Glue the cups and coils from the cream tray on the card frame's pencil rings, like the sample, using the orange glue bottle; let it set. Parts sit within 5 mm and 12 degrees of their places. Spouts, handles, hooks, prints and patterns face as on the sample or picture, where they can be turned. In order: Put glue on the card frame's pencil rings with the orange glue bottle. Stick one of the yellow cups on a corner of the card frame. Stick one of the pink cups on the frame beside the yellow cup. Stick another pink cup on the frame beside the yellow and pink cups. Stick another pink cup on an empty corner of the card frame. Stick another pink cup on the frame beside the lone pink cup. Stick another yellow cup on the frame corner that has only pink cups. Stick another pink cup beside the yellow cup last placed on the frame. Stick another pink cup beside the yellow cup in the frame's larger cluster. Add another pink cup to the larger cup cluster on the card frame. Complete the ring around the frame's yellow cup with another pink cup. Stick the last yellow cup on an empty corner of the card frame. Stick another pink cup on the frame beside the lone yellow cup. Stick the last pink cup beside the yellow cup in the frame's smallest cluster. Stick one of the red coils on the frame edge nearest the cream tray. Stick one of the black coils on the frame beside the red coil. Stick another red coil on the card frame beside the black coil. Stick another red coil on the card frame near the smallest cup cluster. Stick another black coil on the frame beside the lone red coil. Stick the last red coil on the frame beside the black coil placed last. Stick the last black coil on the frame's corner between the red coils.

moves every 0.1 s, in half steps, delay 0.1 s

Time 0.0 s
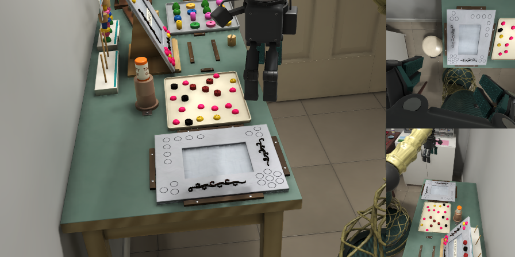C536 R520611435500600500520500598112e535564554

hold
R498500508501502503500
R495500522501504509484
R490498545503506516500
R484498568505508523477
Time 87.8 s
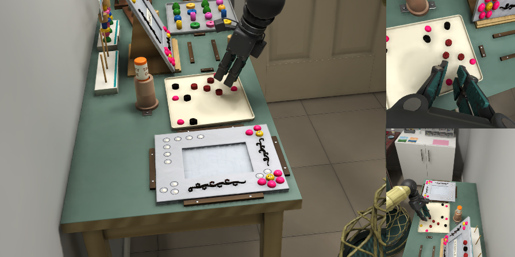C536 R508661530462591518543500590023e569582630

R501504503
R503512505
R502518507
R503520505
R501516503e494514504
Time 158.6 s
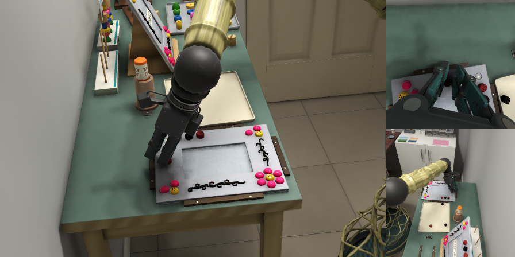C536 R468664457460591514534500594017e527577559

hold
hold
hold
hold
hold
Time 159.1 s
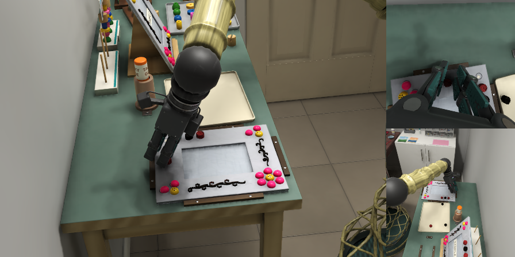C536 R468664457460591514534500594023e527578559

R500496500
R500484500
R501470504
R504460527500498500500
R506456552e521484557
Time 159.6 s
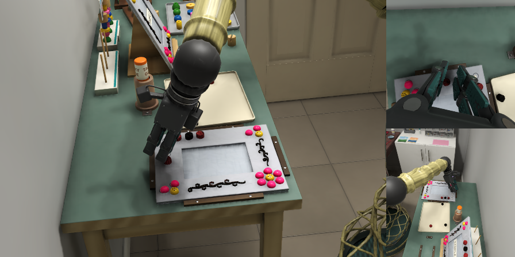C536 R469659459460591514533500594023e529575561

R508460585500496500500e530488583
R510472604
R511484613500496500500
R511492613500496500503
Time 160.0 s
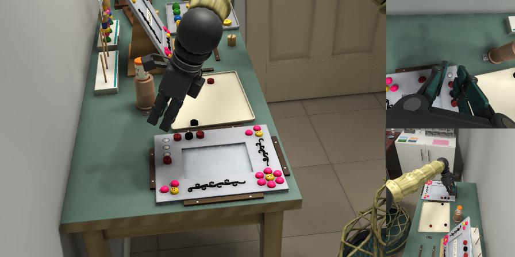C536 R471652480459591513530500595023e537573582

R511498613501496498500
R510500613501496498500
R510502613502496501500e554518600
R510504613502494501500e557522596
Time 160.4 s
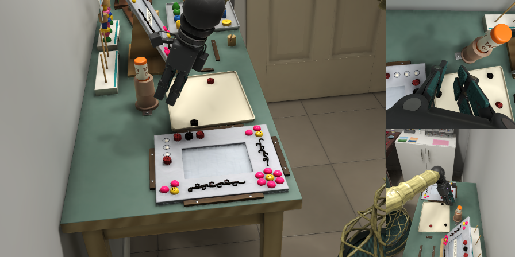C536 R473652504459590511527500596026e548575604

R505510613e558526593
R498512609501496498500e555530583
R487520597501496498500
R481524578500496500500
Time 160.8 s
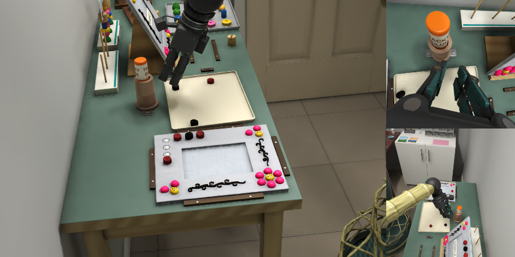C536 R472655528459591510523500597026e560581622

R484528548
R491528522502498501500
R496518507
hold
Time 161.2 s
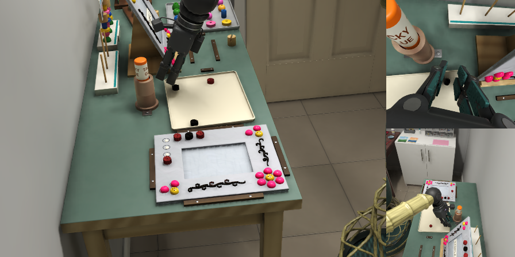C536 R470660535459591509522500598026e562585626

R501498498500500500500
R501498498
R501500498
R499508497
R499516497
